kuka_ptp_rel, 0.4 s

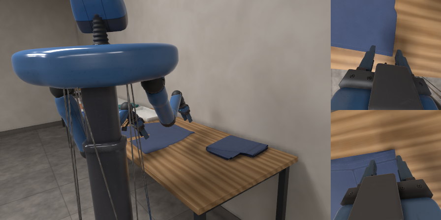R joints 17 38 75 -17 -95 41, 656 -461 112, 19 -37 -91, -88 -47 0, 54. L joints -48 8 122 7 -104 -11, 364 -137 114, 21 -40 -89, -88 -47 0, 54. Torso joints 626. Base. Camera -1047 -221 628, 97 -4 -24, -6 -100 -5

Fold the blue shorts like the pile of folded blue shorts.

R: PTP_REL {A1 0.05, A2 0.18, A3 0.27, A4 0.00, A5 -0.41, A6 -0.17}
L: PTP_REL {A1 -0.13, A2 0.38, A3 0.37, A4 -0.04, A5 -0.73, A6 0.19}
SET_torso({t1 -36.2})
